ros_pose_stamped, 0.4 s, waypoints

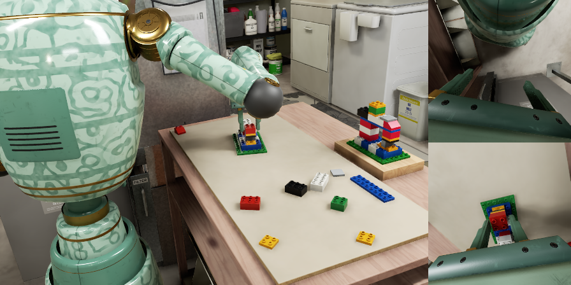R 261 -465 843, 1 0 -100, -13 99 0, 40. L 244 32 662, 0 0 -100, 0 100 0, 110. Base. Camera -903 -473 1321, 91 10 -41, 7 -99 -8
right_pose: {position: {x: 0.2607, y: -0.4648, z: 0.8427}, orientation: {x: -0.063, y: 0.998, z: -0.002, w: 0.006}}
right_gripper: {position: 0.0402}
left_pose: {position: {x: 0.2442, y: 0.0323, z: 0.6617}, orientation: {x: 0.000, y: -1.000, z: -0.001, w: 0.001}}
left_gripper: {position: 0.1100}
base: {forward: 0.0000, left: 0.0000, turn_left: 0.000}

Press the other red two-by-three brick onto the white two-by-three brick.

right_pose: {position: {x: 0.2592, y: -0.4654, z: 0.8821}, orientation: {x: -0.124, y: 0.992, z: -0.001, w: 0.006}}
left_pose: {position: {x: 0.2441, y: 0.0323, z: 0.6615}, orientation: {x: 0.000, y: -1.000, z: -0.001, w: 0.001}}
base: {forward: -0.0001, left: 0.0000, turn_left: 0.000}
